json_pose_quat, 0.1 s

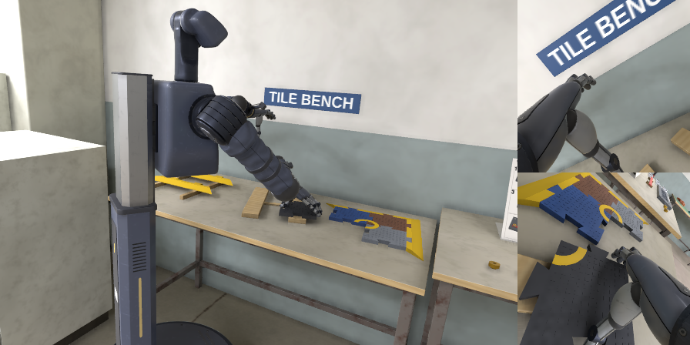R 551 12 23, 5 2 -100, 57 -82 1, 96, tips 16 -36 106, 21 129 108, 4 129 109, -12 130 105, -30 124 84. L 555 322 322, 49 10 -87, -75 -45 -48, 96, tips 15 36 107, 21 -130 107, 4 -130 109, -12 -131 104, -31 -125 83. Base. Camera -328 -1078 530, 51 83 -24, 86 -51 6
{"right": {"position": [0.551, 0.012, 0.023], "rotation": [0.000, -0.953, -0.300, -0.026], "gripper": 0.096, "thumb": [0.016, -0.036, 0.106], "index": [0.021, 0.129, 0.108], "middle": [0.004, 0.129, 0.109], "ring": [-0.012, 0.130, 0.105], "little": [-0.030, 0.124, 0.084]}, "left": {"position": [0.555, 0.322, 0.322], "rotation": [0.173, -0.831, 0.493, -0.194], "gripper": 0.096, "thumb": [0.015, 0.036, 0.107], "index": [0.021, -0.130, 0.107], "middle": [0.004, -0.130, 0.109], "ring": [-0.012, -0.131, 0.104], "little": [-0.031, -0.125, 0.083]}, "base": [0.000, 0.000, 0.000]}

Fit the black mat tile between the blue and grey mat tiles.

{"right": {"position": [0.552, 0.013, 0.023], "rotation": [0.001, -0.948, -0.317, -0.026], "thumb": [0.016, -0.031, 0.112], "index": [0.021, 0.123, 0.113], "middle": [0.004, 0.124, 0.114], "ring": [-0.012, 0.126, 0.109], "little": [-0.030, 0.121, 0.088]}}
